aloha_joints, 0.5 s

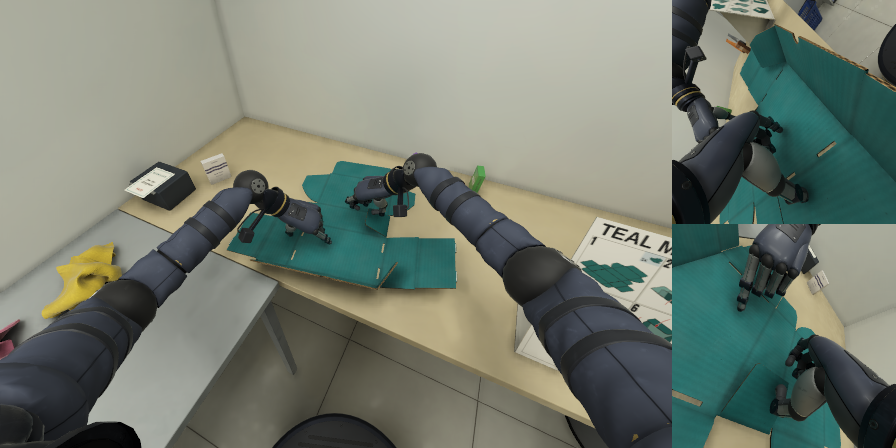R joints 61 10 -60 47 80 -55 -61, 678 -19 30, 19 0 -98, 20 98 3, 19, tips 17 24 106, 17 71 108, 6 43 74, -10 40 66, -22 39 60. L joints 41 28 -40 77 76 -72 -81, 582 125 15, 29 -6 -95, 16 99 -1, 67, tips 17 10 123, 15 -99 125, 6 -44 74, -10 -40 66, -21 -39 60. Torso joints 696. Base. Head 6 49. Camera 123 8 605, 65 7 -75, 10 -99 0
[0.717, 0.480, -0.701, 1.342, 1.334, -1.248, -1.421, 0.69, 0.017, 0.010, 0.123, 0.015, -0.099, 0.125, 0.006, -0.044, 0.074, -0.010, -0.040, 0.066, -0.021, -0.039, 0.060, 1.068, 0.176, -1.044, 0.822, 1.392, -0.964, -1.057, 0.19, 0.017, 0.024, 0.106, 0.017, 0.071, 0.108, 0.006, 0.043, 0.074, -0.010, 0.040, 0.066, -0.022, 0.039, 0.060, 0.696, 0.000, 0.000, 0.000, 0.105, 0.855]

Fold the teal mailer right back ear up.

[0.711, 0.467, -0.712, 1.294, 1.338, -1.250, -1.459, 0.53, 0.019, 0.007, 0.123, 0.021, -0.093, 0.127, 0.006, -0.044, 0.074, -0.010, -0.040, 0.066, -0.021, -0.040, 0.059, 1.076, 0.275, -1.014, 0.897, 1.424, -1.059, -1.065, 0.10, 0.017, 0.029, 0.107, 0.018, 0.061, 0.108, 0.006, 0.043, 0.074, -0.010, 0.040, 0.066, -0.022, 0.039, 0.060, 0.695, 0.000, 0.000, 0.000, 0.102, 0.853]
